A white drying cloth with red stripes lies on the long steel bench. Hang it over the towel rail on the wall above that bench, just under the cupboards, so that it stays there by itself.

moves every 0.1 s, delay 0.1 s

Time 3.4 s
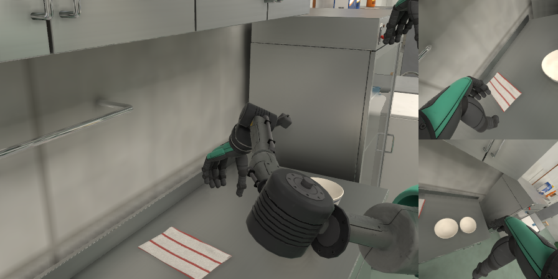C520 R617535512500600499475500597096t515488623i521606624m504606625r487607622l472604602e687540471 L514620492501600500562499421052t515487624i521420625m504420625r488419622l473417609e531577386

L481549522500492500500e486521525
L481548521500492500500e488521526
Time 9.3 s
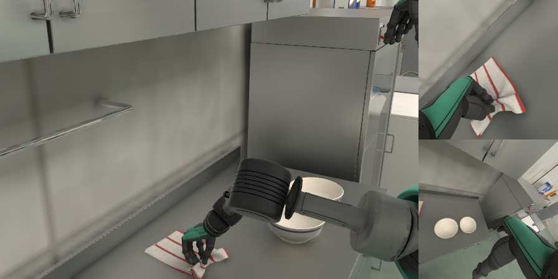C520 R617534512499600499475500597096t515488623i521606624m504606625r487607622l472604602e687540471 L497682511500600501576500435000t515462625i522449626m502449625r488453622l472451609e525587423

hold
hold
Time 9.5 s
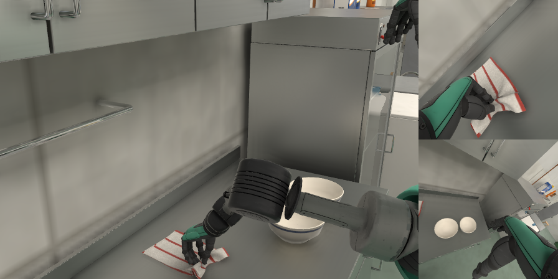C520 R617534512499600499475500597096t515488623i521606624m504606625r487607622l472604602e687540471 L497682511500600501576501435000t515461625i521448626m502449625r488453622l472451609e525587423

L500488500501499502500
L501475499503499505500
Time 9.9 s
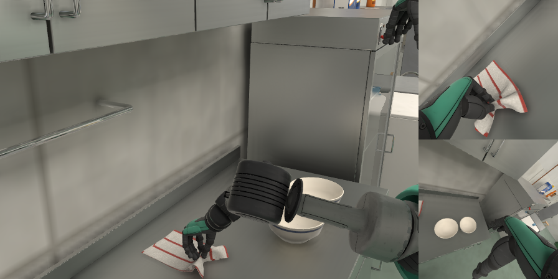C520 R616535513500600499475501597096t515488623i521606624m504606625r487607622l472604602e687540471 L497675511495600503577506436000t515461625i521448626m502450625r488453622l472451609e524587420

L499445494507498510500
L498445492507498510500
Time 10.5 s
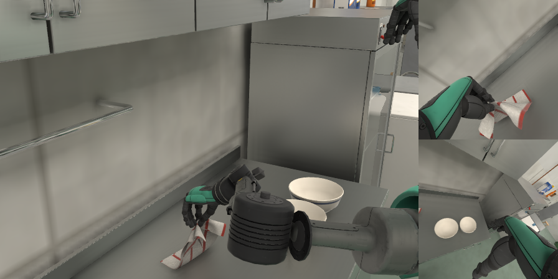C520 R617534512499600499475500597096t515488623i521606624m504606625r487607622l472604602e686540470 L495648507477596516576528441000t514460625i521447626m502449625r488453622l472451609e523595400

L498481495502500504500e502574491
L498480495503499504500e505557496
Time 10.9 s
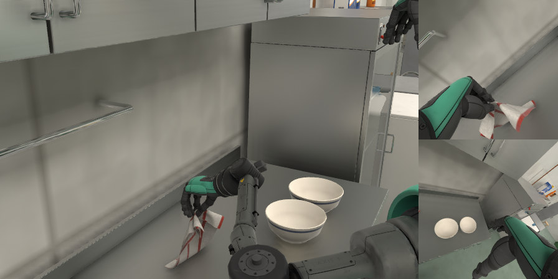C520 R616535512500600499475500597096t515488623i521606624m504606625r487607622l472604602e687540471 L493639505471594520574535442000t514460625i521447626m502449625r488453622l472451609e524619397

L489448478507498511500e508525490
L488447475508498511500e508520491
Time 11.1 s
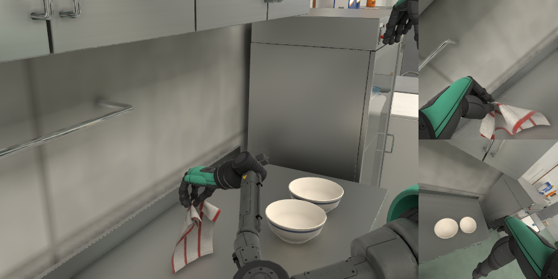C520 R617535513500600499475501597096t515488623i521606624m504606625r487607622l472604602e687540471 L492631502466591523573541445000t514460625i521447626m502449625r488453622l472451609e525622396

L488448475508498511500
L487447477508497511500
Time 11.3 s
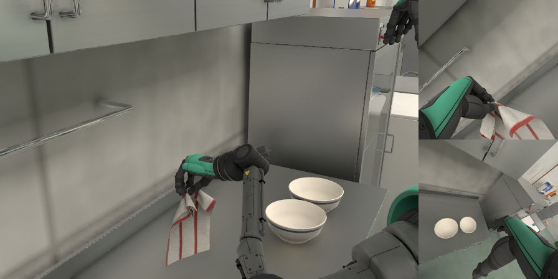C520 R617535512500600499475501597096t515488623i521606624m504606625r487607622l472604602e687540471 L489620497459587527570549448000t514460625i521447626m502449625r488453622l472451609e527627394

L486449479507497512500
L485449481507498512500
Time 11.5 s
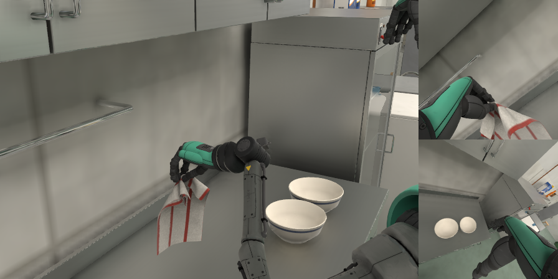C520 R617535512500600499475500597096t515488623i521606624m504606625r487607622l472604602e687540471 L485607492450580532566559453000t514460625i521447626m502449625r488453622l472451609e528630393

L482449483508498511500
L479448485508498511500e497493501
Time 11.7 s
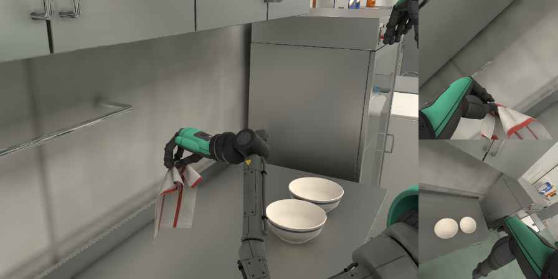C520 R617535512500600499475500597096t515488623i521606624m504606625r487607622l472604602e687540471 L481596488443575535561567457000t514459625i522447626m502449625r488453622l472451609e528630393

L476450488508498512500e495487501
L473451492508498512500
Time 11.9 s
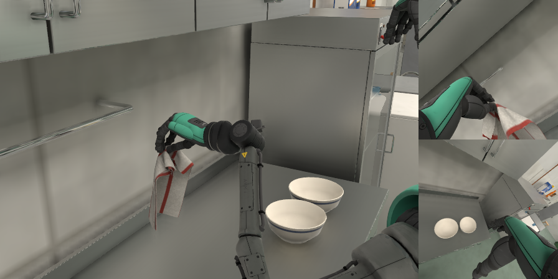C520 R617535512500600499475500597096t515488623i521606624m504606625r487607622l472604602e687540471 L478588486439570538557572461000t514459625i522447626m502449625r488453622l472451609e528629394

L470453495508498512500
L468453498509498512500
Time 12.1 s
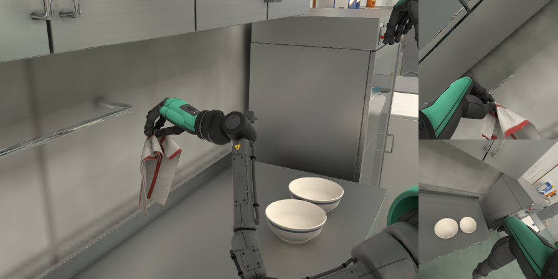C520 R617535512499600499475500597096t515488623i521606624m504606625r487607622l472604602e686541470 L470575485432560541550580467000t514459625i522447626m502449625r488453622l472451609e526624394

L467457500508498511500m503512494
L468461502507498510500
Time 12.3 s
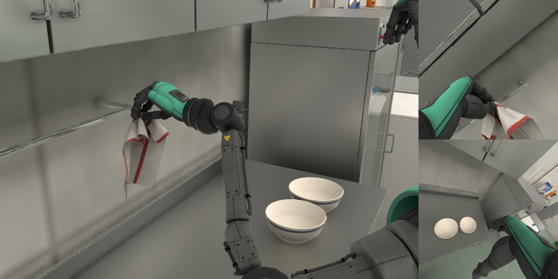C520 R617535512500600499475500597096t515488623i521606624m504606625r487607622l472604602e686541470 L465568484428554543546584471000t514459625i522447626m502449625r488453622l472451609e525622395

L472467503506499509500
L477475503505499508500
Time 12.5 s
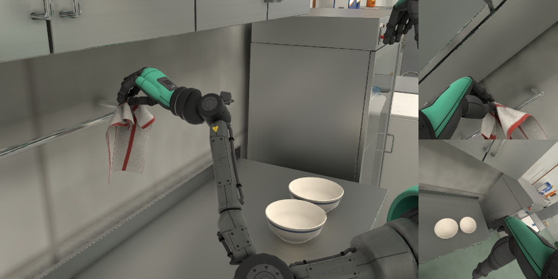C520 R617535512500600499475500597096t515488623i521606624m504606625r487607622l472604602e686541470 L457558485423546544539589476000t514459625i522447626m503448626r488453622l472451609e523614396

L486485502504499505500
hold
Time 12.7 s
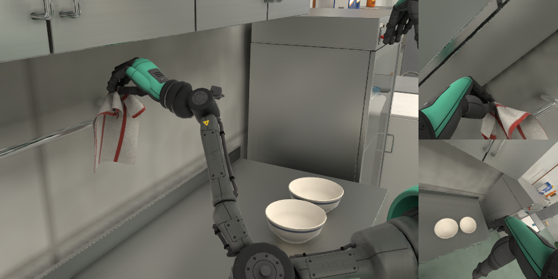C520 R617535512500600499475500597096t515488623i521606624m504606625r487607622l472604602e686541470 L453555485421542545536591478000t514459625i522447626m503448626r488453622l472451609e523612396

hold
hold
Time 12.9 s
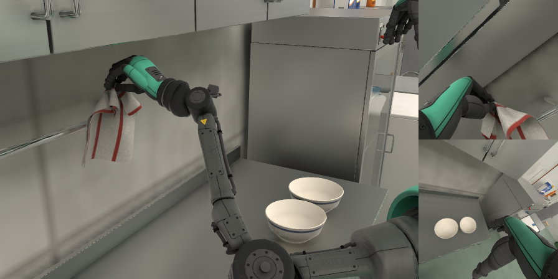C520 R617535512500600499475500597096t515488623i521606624m504606625r487607622l472604602e686541470 L453554485421541545536591480000t514459625i522447626m503448626r488453622l472451609e523611396

hold
hold
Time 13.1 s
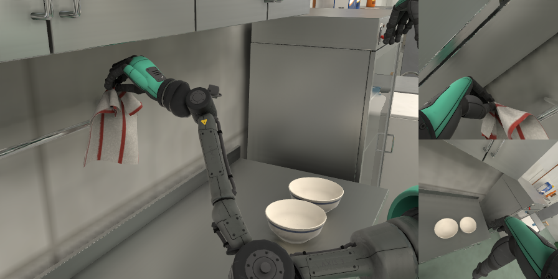C520 R617535512500600499475500597096t515488623i521606624m504606625r487607622l472604602e686541470 L453554485421541545536591480000t514459625i522447626m503448626r488453622l472451609e523611396

hold
hold
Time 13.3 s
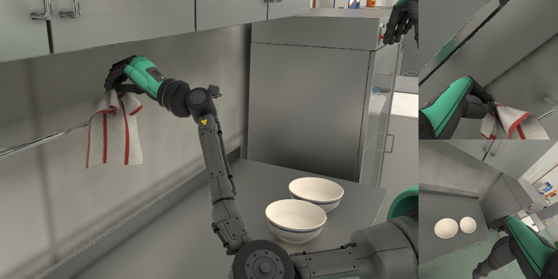C520 R617535512500600499475500597096t515488623i521606624m504606625r487607622l472604602e686541470 L453554485421541545536591480000t514459625i522447626m503448626r488453622l472451609e523611396

hold
hold
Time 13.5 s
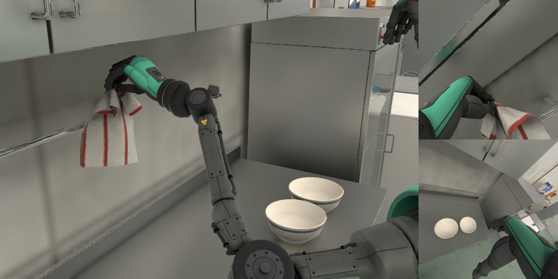C520 R617535512500600499475500597096t515488623i521606624m504606625r487607622l472604602e686541470 L453555485421541545536591480000t514459625i522447626m503448626r488453622l472451609e523611396

hold
hold
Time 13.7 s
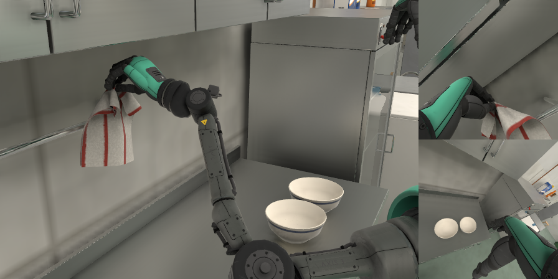C520 R617535512500600499475500597096t515488623i521606624m504606625r487607622l472604602e686541470 L453555485421541545536591480000t514459625i522447626m503448626r488453622l472451609e523611396

hold
hold
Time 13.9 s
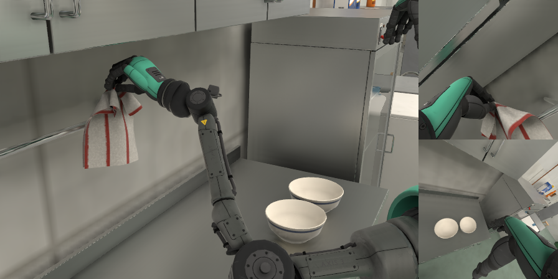C520 R617535512500600499475500597096t515488623i521606624m504606625r487607622l472604602e686541470 L453555486421541545536591480000t514459625i522447626m503448626r488453622l472451609e523611396

hold
hold
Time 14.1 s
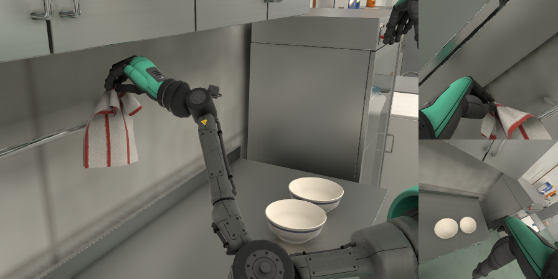C520 R617535512500600499475500597096t515488623i521606624m504606625r487607622l472604602e686541470 L453555486421541545536591480000t514459625i522447626m503448626r488453622l472451609e523611396

hold
hold
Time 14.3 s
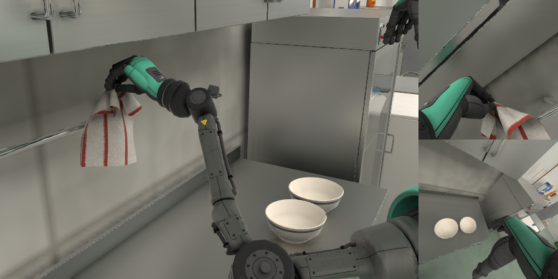C520 R617535512500600499475500597096t515488623i521606624m504606625r487607622l472604602e686541470 L453555485421541545536591480000t514459625i522447626m503448626r488453622l472451609e523611396

hold
hold
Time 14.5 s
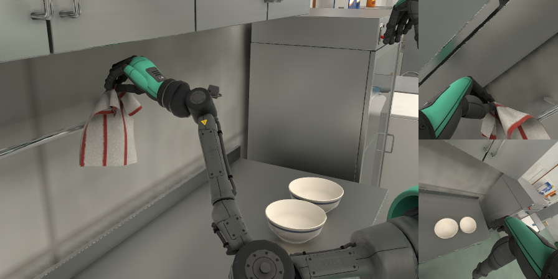C520 R617535512500600499475500597096t515488623i521606624m504606625r487607622l472604602e686541470 L453555485421541545536591480000t514459625i522447626m503448626r488453622l472451609e523611396

hold
hold
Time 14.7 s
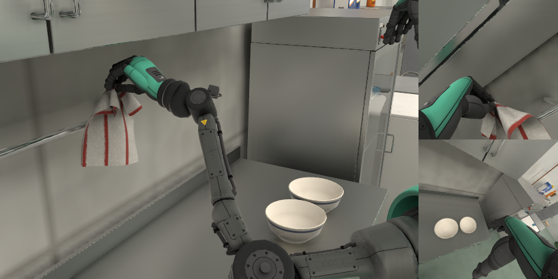C520 R617535512500600499475500597096t515488623i521606624m504606625r487607622l472604602e686541470 L453555486421541545536591480000t514459625i522447626m503448626r488453622l472451609e523611396

hold
L492495505501501503500
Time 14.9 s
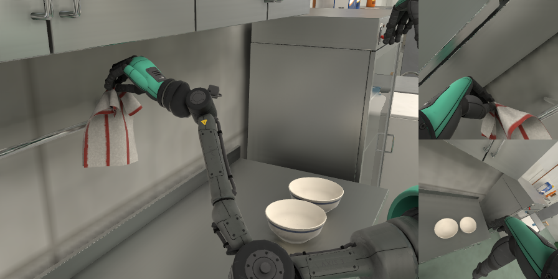C520 R617535512500600499475500597096t515488623i521606624m504606625r487607622l472604602e686541470 L453555485421541545536591480000t514459625i522447626m503448626r488453622l472451609e523611396

L483491510503501506500
L474490516505500509500
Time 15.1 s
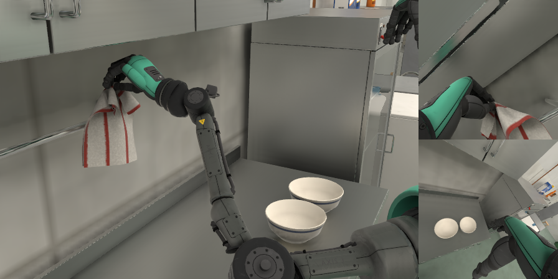C520 R617535512500600499475500597096t515488623i521606624m504606625r487607622l472604602e686541470 L450553487420537546532593481000t514459625i522447626m503448626r488453622l472451609e523608396

L470491519506500509500
L466493520505501508500
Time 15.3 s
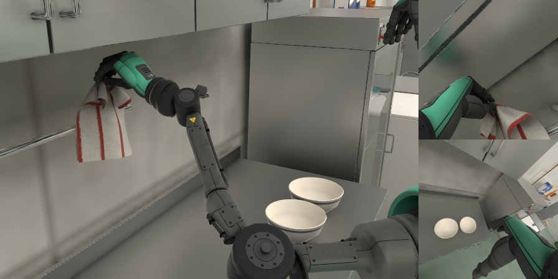C520 R617535512500600499475500597096t515488623i521606624m504606625r487607622l472604602e686541470 L443550491417530547526595485000t514459624i522447626m503448626r488453622l472451609e523600397

L464495520503501506500
L464498521502500505500
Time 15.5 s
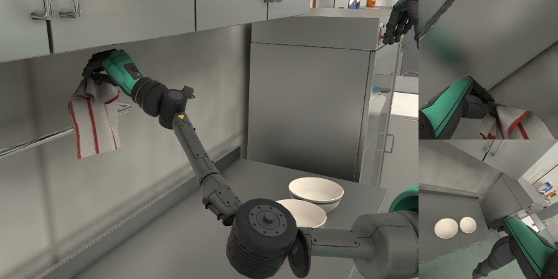C520 R617535512500600499475500597096t515488623i521606624m504606625r487607622l472604602e686541470 L438549494416526548522597487000t514459624i522447626m503448626r488453622l472451609e523595398

L465498521503500504500
L468499520503500504500
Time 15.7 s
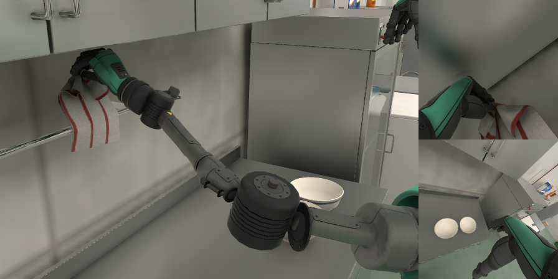C520 R617534512500600500475500597096t515488623i521606624m504606625r487607622l472604602e686541470 L428548499415521549518598489000t514459624i522447626m503448626r488453622l472451609e525583409

L471500518502500504500
L478500513502500503500
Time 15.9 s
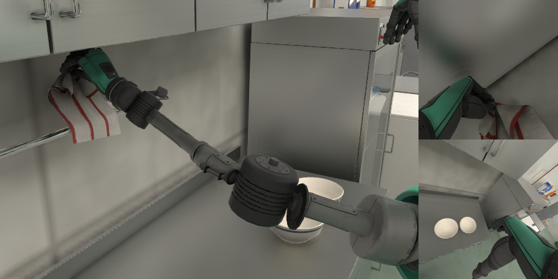C520 R617535512500600500475500597096t515488623i521606624m504606625r487607622l472604602e686541470 L424548502415519549516598490000t514459624i522447626m503448626r488453622l472451609e525582414

L485501509
L494504503500499499500
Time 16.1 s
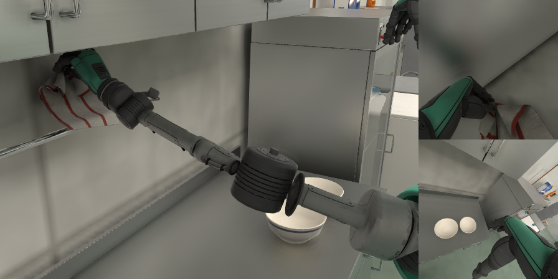C520 R617535513500600499475500597096t515488623i521606624m504606625r487607622l472604602e686541470 L420548505415517550514599491000t514459624i522447626m503448626r488453622l472451609e526582424

L502508498498499496500
L508513494496499493500
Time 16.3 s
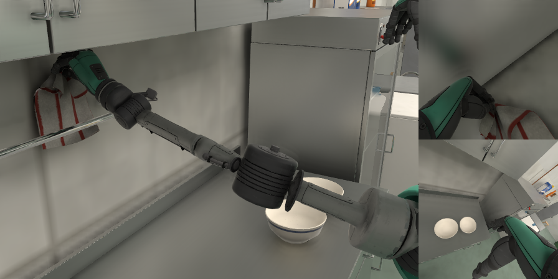C520 R617535513500600499475501597096t515488623i521606624m504606625r487607622l472604602e686541470 L419550505415519549516598490000t514459624i522447626m503448626r488453622l472451609e527582426

L512517492494500490500
L517518490493500488500
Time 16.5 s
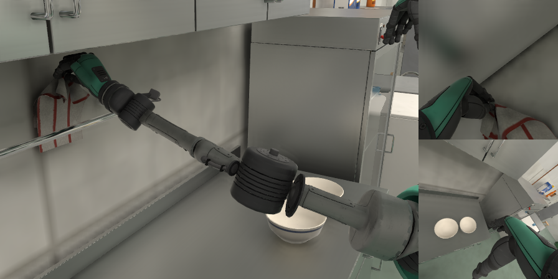C520 R617535512500600499475500597096t515488623i521606624m504606625r487607622l472604602e686541470 L421553504416524548521597488000t514459624i522447626m503448626r488453622l472451609e526582423

L522516488492500486500
L527511486491500485500
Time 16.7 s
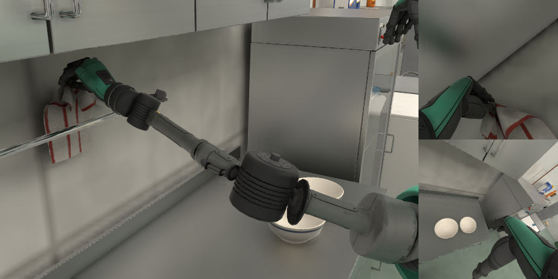C520 R616535512500600499475501597096t515488623i521606624m504606625r487607622l472604602e686541470 L426558501419537546532593482000t514459624i522447626m503448626r488453622l472451609e526580411

L529507484490501484500e505488466
L529506483490500484500e507488471
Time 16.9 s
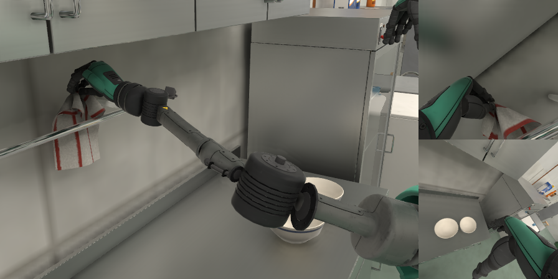C520 R617535512500600499475501597096t515488623i521606624m504606625r487607622l472604602e686541470 L430559499423545544539589478000t514459624i522447626m503448626r488453622l472451609e526579407

L527509484490500484500e508488476
L523517486490500484500e508490482
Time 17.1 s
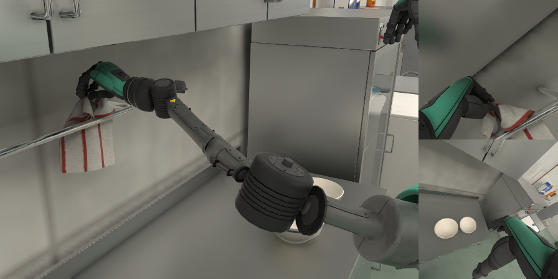C520 R617534512500600499475500597096t515488623i521606624m504606625r487607622l472604602e687540471 L436562495429557541549582472000t514459624i522447626m503448626r488453622l472451609e527577401

L518522489491500484500e506492487
L511527493491500485500
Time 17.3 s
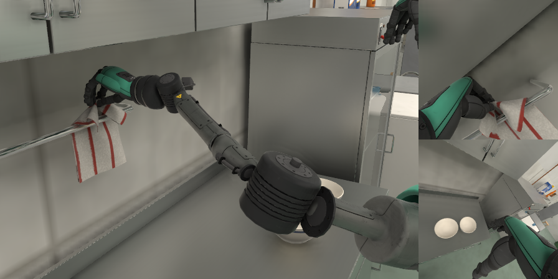C520 R617535512499600499475500597096t515488623i521606624m504606625r487607622l472604602e687540471 L441566493436567537558574466000t514458624i522447626m503448626r488453622l472451609e529575397

L505526497492500487500
L500523499494500489500
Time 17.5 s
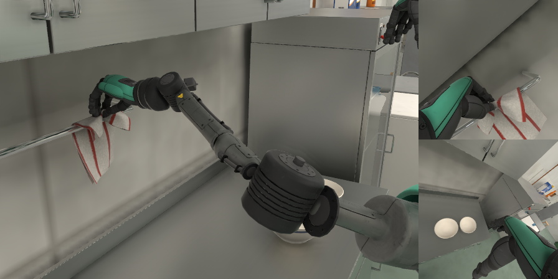C520 R617534512500600499475500597096t515488623i521606624m504606625r487607622l472604602e687540471 L443572491443575533565566462000t514458624i522447626m503448626r488453622l472451609e529574395

L498516501496500492500
L498509501497500495500
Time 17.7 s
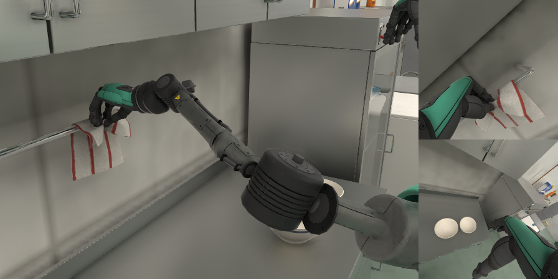C520 R617535512500600499475500597096t515488623i521606624m504606625r487607622l472604602e687540471 L443577491448580530569560460000t514458624i522447626m503448626r488453622l472451609e529573396

hold
hold
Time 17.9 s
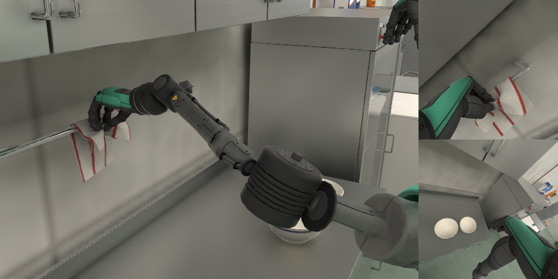C520 R616535512500600499475500597096t515488623i521606624m504606625r487607622l472604602e687540471 L443578492451582529571557459000t514458624i522447626m503448626r488453622l472451609e529573398

hold
hold
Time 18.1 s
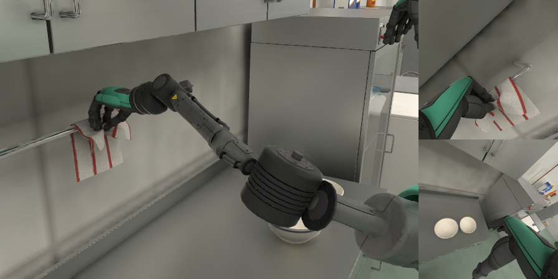C520 R617535512500600499475500597096t515488623i521606624m504606625r487607622l472604602e687540471 L443578491451582529571557459000t514458624i522447626m503448626r488453622l472451609e529573398

hold
hold
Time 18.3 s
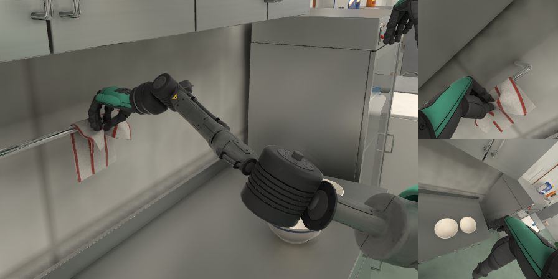C520 R617535512500600499475500597096t515488623i521606624m504606625r487607622l472604602e687540471 L443578491451582529571557459000t514458624i522447626m503448626r488453622l472451609e529573398

hold
hold
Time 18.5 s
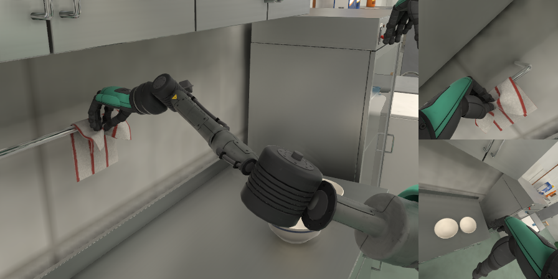C520 R617535512500600499475500597096t515488623i521606624m504606625r487607622l472604602e687540471 L443578491451582529571557459000t514458624i522447626m503448626r488453622l472451609e529573398

hold
hold
